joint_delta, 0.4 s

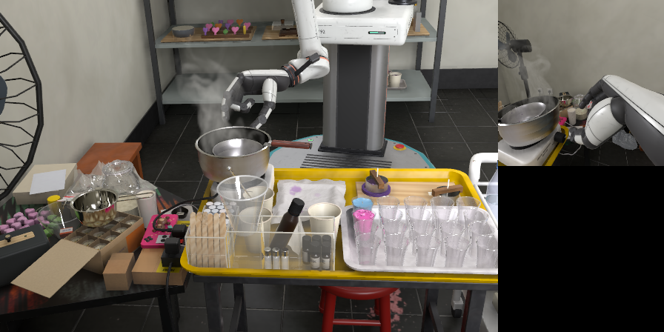R joints 13 64 135 64 -112 88, 526 -198 133, 76 -13 -64, 19 -89 41, 34, tips 22 28 176, 22 105 178, 9 62 105, -14 58 91, -31 56 84. Torso joints 418. Base. Camera 1780 273 661, -84 -31 -44, -32 95 -5

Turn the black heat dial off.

R513488515490491508501t500500501i500499500m500500501r500499503l501499501 B500500500
